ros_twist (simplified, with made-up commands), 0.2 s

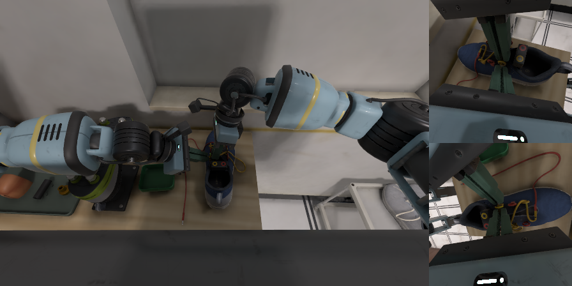R 439 -4 919, -20 23 -95, 98 6 -19, 4. L 433 33 910, 25 -67 -70, -97 -13 -23, 3. Base. Head 0 54. Camera 164 0 1350, 59 0 -81, 0 -100 0

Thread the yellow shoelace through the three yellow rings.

right_twist: {linear: {x: 0.000, y: 0.000, z: 0.000}, angular: {x: 0.00, y: 0.00, z: 0.00}}
right_gripper: {position: 0.019}
left_twist: {linear: {x: 0.000, y: 0.000, z: 0.000}, angular: {x: 0.00, y: 0.00, z: 0.00}}
left_gripper: {position: 0.000}
cmd_vel: {linear: {x: 0.000, y: 0.000}, angular: {z: 0.00}}
head: {pan: 0.00, tilt: 0.00}
